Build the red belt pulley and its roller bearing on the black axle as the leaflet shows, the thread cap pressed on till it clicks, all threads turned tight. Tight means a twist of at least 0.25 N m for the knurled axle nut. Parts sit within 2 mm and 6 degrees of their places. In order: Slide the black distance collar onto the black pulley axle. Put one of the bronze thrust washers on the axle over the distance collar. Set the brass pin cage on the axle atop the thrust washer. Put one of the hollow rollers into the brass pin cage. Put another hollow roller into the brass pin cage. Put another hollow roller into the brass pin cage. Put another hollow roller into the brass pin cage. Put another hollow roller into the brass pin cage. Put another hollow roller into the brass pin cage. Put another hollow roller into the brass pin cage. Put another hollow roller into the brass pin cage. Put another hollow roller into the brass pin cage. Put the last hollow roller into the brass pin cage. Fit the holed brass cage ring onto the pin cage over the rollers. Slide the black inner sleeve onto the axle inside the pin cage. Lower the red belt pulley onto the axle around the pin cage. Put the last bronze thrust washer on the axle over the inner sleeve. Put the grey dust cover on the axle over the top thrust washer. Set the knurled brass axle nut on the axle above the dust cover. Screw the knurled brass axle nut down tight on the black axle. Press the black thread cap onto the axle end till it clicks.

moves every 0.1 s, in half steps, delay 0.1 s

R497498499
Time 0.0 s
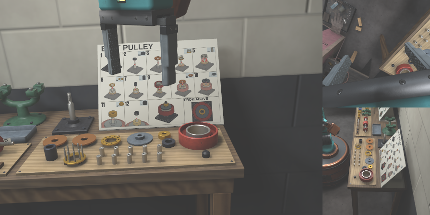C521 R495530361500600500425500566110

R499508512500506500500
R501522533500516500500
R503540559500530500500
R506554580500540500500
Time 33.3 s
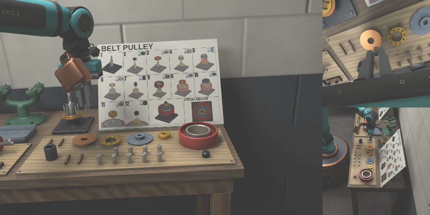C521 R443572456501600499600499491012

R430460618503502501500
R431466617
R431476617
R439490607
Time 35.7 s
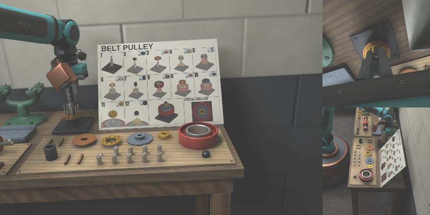C521 R424584490500600500599500490012

R501498497500500500510
R501498497500500500507
hold
hold
R499482498
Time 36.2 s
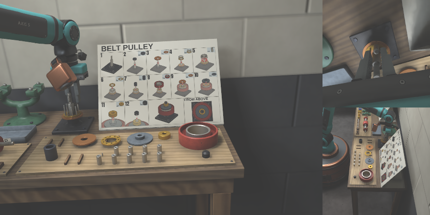C521 R424584490500600500599500490019

R499458498
R501430497
R504412494
R516416474500496500500
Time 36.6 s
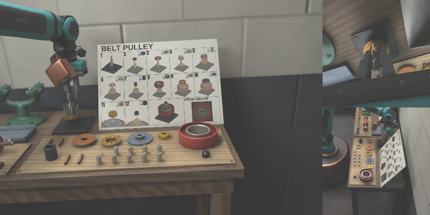C521 R424577490500600500599500490019

R537438445500492500500
R561466416500488500500
R575492395500484500500
R580510388500482500508
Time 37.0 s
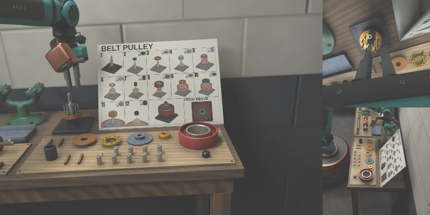C521 R429568483500600500600500493019

R581524385500482500500
R581532385500482500500
R581538385499482498500
R581540385499482498500
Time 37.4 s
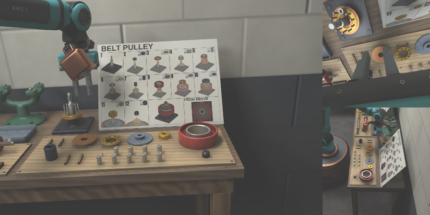C521 R443572463499600501600501505027

R581540385499482498500
R581540385499482498500
R581540385499482498500
R578544392499482498500
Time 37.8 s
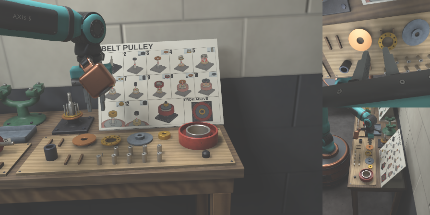C521 R454578447499600501599501514027

R569554401497484499500
R554562424497488499500
R533566450497492499500
R516556474499496498500
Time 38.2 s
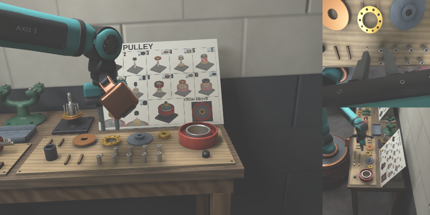C521 R466586431499600500597501523027

hold
R501514497
hold
hold
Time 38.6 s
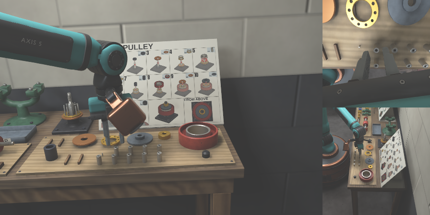C521 R468593428500600500597500525027

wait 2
R499508498
R499516498
R499524498
R499522498
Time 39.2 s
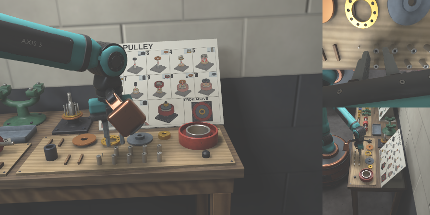C521 R468594428500600500597500525027

R499516498
hold
hold
hold
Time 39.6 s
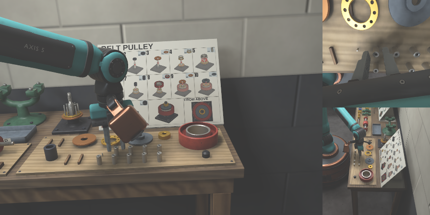C521 R468598428500600500597500525027

hold
R497496499500500500473
hold
hold
hold
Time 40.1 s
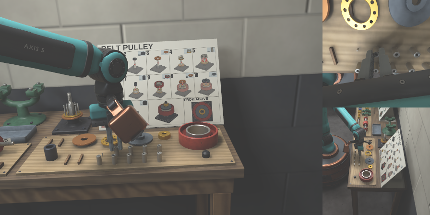C521 R468598428500600500597500525012

R500486500
R500462500
R498436501
R495416503
R480414519500498500500
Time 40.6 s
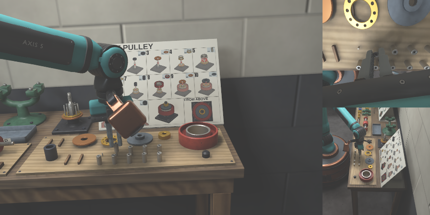C521 R468593428500600500597500525012

R463422543500494500500
R443436569500492500500
R428450588500490500500
R420458598500488500500
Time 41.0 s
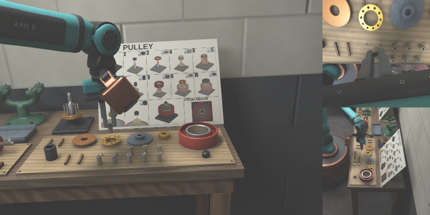C521 R462580435500600499596500527012

R417462602501488502500
R416462605501488502500
R417462602501488502500
R415462603503488501500
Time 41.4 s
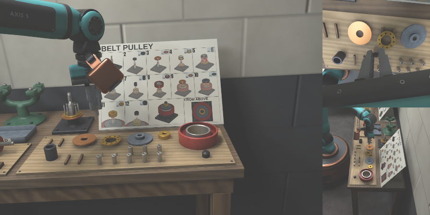C521 R451574450500600499595500533012

R415462603503488501500
R415464603503488501500
R416466605501488502500
R417474602501488502500
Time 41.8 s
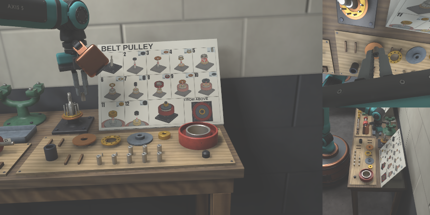C521 R438568467501600499592500539012

R417482602501488502500
R428494588501490502500
R443508569501492502500
R463514543
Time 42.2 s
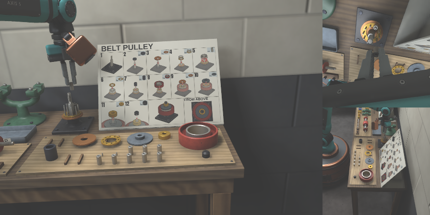C521 R424565485500600499589500546012

R481512521
hold
hold
hold
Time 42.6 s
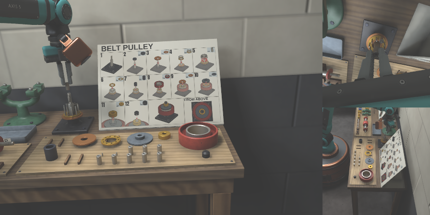C521 R420567489500600499588500547012

R502520499
R502542499
R502560499
R501560497
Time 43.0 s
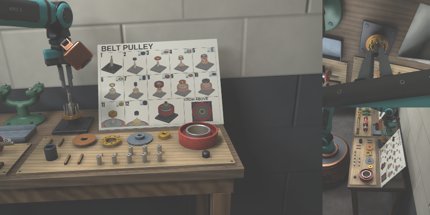C521 R420571490500600499588501547012

R500548496
R500536496
R501530497
R501530497
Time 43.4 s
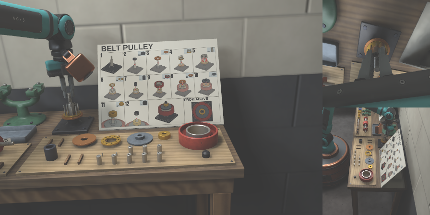C521 R420580490500600500588501547012

R501522497
hold
hold
hold
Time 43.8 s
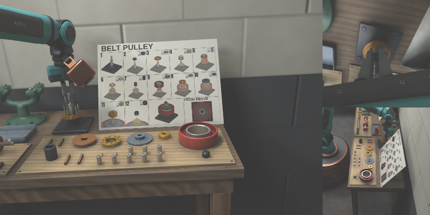C521 R420584490500600500588501547012

hold
hold
R501498497500500500510
R501498497500500500508
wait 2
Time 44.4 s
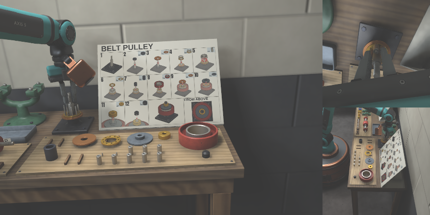C521 R420584490500600499588501547020

R499484498
R499460498
R501434497
R500414496
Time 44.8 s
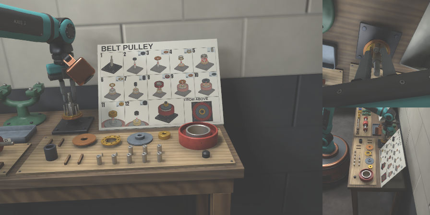C521 R420581490500600499588501547020

R510418479502498499500
R524436450502494499500
R542462419500490500500
R554484394500488500500
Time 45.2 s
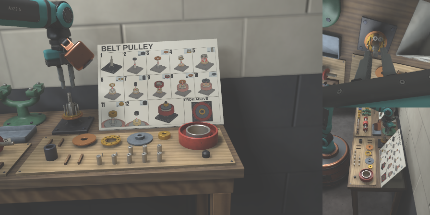C521 R422569486500600500588500548020

R561502385500486500508
R563516381500486500500
R562524379500484500500
R563530381499486498500
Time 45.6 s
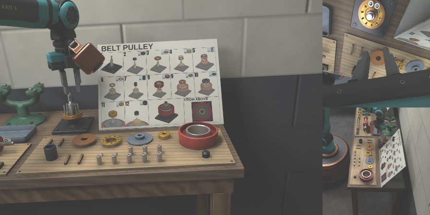C521 R432569468499600500584500555028

R563532381499486498500
R563534381499486498500
R562534382499484498500
R562534382499484498500
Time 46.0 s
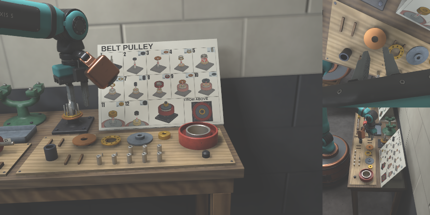C521 R443576446499600500578500562028

R562534382499484498500
R562534382499486498500
R558540388499486498500
R551548401499488498500
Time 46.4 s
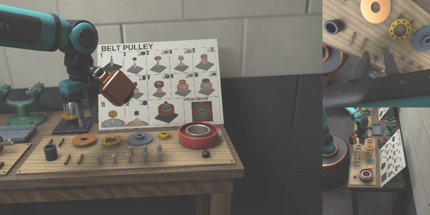C521 R452581429500600500573500568028

R538556425499490498500
R525560452
R512552476
hold
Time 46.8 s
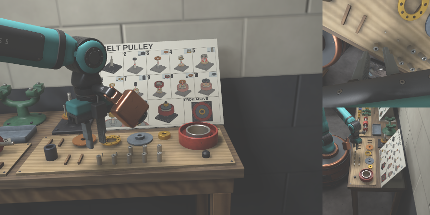C521 R458590418500600500569500572028

hold
hold
hold
R497508499
R497518499
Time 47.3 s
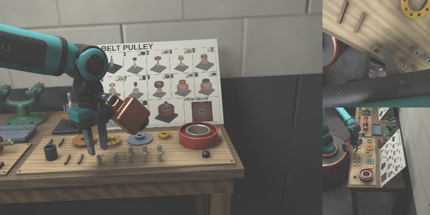C521 R458593417500600500569500572028

R499524498
R499524498
hold
hold
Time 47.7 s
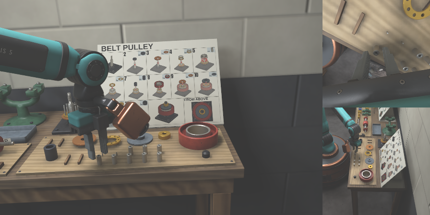C521 R458597417500600500569500572028

R500500500
hold
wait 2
R497498499500500500473
hold
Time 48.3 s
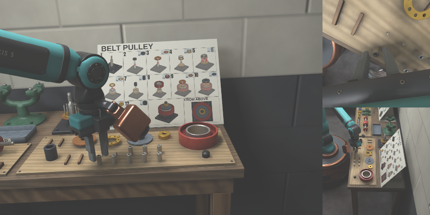C521 R458598417500600500569500572028

hold
hold
R499494498
R499472498
R499446498
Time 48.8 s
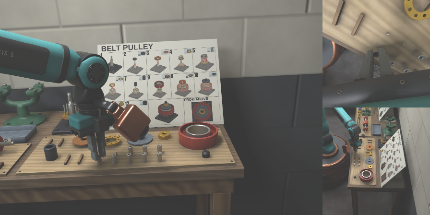C521 R458598417500600500569500572012

R497422504
R490412512
R475418539
R459430565
